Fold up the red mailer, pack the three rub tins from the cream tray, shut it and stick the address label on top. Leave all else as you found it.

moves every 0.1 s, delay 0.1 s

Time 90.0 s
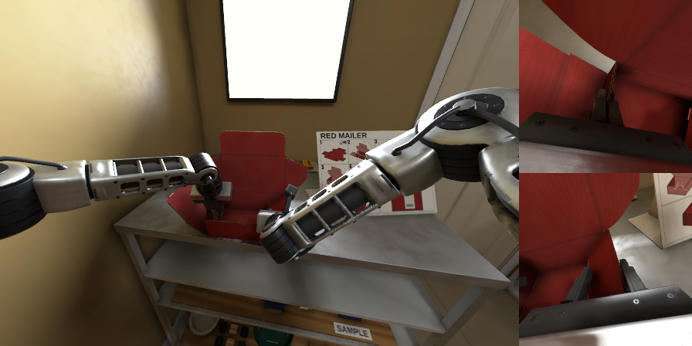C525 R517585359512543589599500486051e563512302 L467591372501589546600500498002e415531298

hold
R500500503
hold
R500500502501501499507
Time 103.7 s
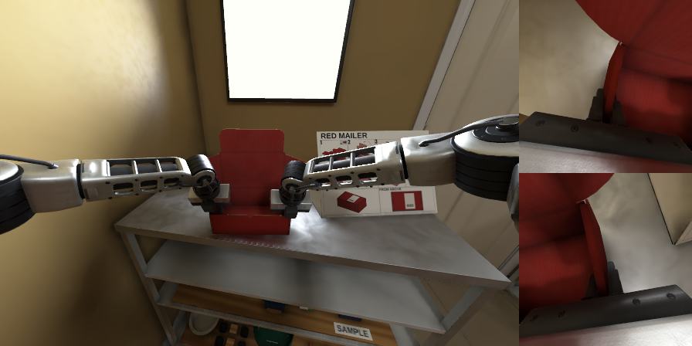C525 R523595366501590544600500497009e576518302 L466591369501589546600499499009e413530297

hold
L502505500499500500500
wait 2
R502506502503499499508 L502507500499500500508
R502508502 L501510500
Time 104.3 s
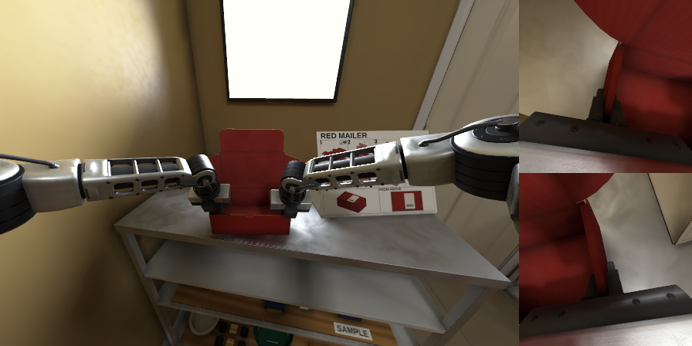C525 R523595366501590544600500497009e576518302 L466591369501589546600500498009e413530297

R503510504 L500515500
R504513504 L499517499
R505516505 L498519499500499500500
R505519506502499499500 L497522499
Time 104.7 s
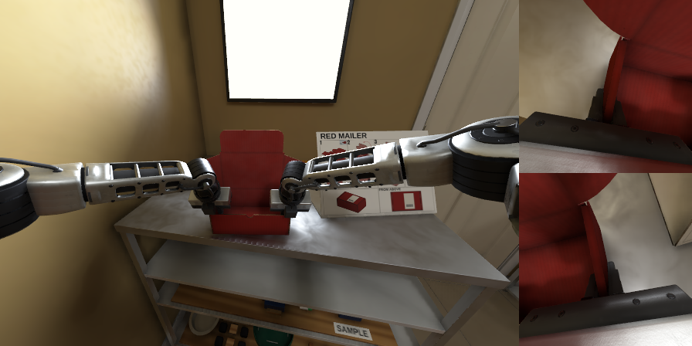C525 R523595367501590544600500497010e575519303 L466594370501589545600499498010e414531298

R506521507 L496525499501499501508
R507522507 L496528500
R507523508502498499500 L496528501502500501500
R507524508 L495529502
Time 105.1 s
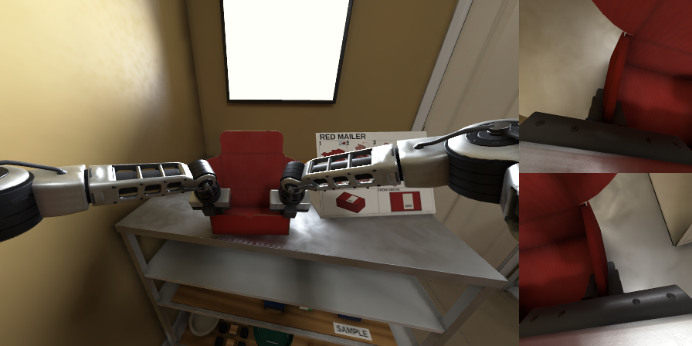C525 R523595368501590544600500498010e575520304 L466595370501590543600499499010e414532299

L495528502
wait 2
R507525506 L495528504
R507526505 L495529505
R507527503 L494530506
R507528502 L494531507
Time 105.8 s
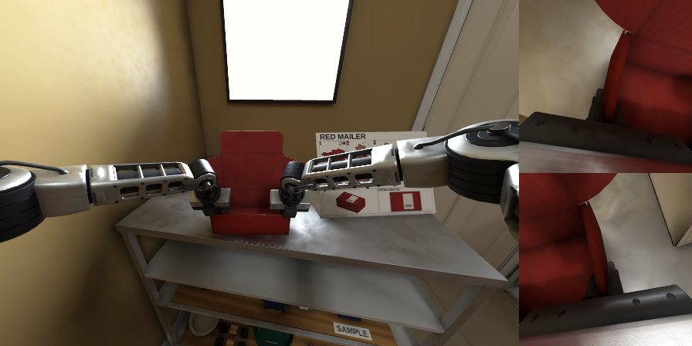C525 R523595368501590543600500498010e575520304 L466595370502591542600499499010e414532299

hold
R507528502
hold
hold
R503512508504499499500 L497514508
